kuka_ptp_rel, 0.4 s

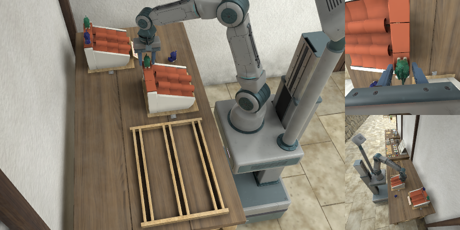R joints 46 18 15 100 -3 61 56, 466 -267 165, 5 1 -100, 100 5 5, 45. Torso joints 409. Base. Camera 545 830 1169, -11 -61 -79, -99 17 1

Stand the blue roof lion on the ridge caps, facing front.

PTP_REL {A1 0.67, A2 -2.54, A3 -0.61, A4 -4.77, A5 1.46, A6 7.33, A7 -0.90}
